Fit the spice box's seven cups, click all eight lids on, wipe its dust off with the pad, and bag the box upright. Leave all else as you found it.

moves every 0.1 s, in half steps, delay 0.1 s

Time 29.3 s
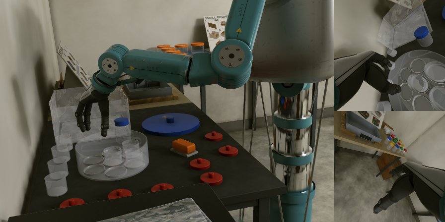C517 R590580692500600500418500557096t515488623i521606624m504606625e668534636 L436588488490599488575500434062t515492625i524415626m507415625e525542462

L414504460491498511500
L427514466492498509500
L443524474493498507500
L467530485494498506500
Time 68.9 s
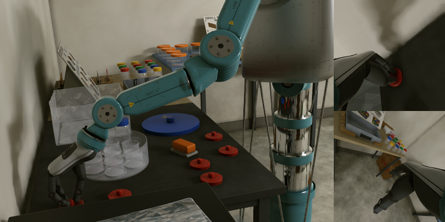C517 R590580692500600500418500557096t515488623i521606624m504606625e668534636 L434609436500600500594500534005t515464624i524445626m507443626e524538458

L502452516500518500500
L503446528500528500500
L504450541501536498500
L505454551501538498500e515474467
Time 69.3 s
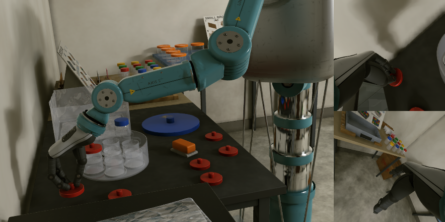C517 R590580692500600500418500557096t515488623i521606624m504606625e668534636 L434600441500600499598500520005t515464624i524445625m507443626e528536453

L507458555502538501500
L509460559502538501500
L508466560501538498500
L506472564501538498500
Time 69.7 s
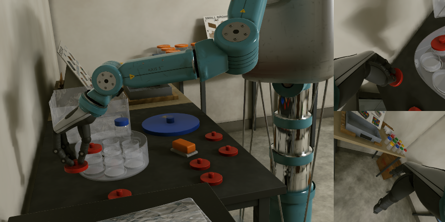C517 R590580692500600500418500557096t515488623i521606624m504606625e668534636 L436591453500600500600500492005t515464624i524445625m507443626e531531447

L508480568500538500500
L510484569500538500500
L510488569501538498500
L508494568503538499500
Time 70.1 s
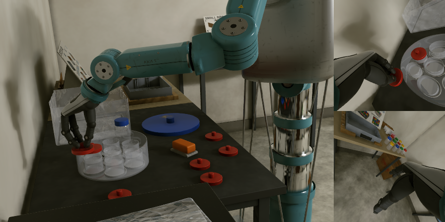C517 R590580692500600500418500557096t515488623i521606624m504606625e668534636 L438586469500600499592500461005t515464624i524445625m507443626e529528445

L506504559502534501500
L506516549500528500500
L503524528501520498500
L501526510501512498500
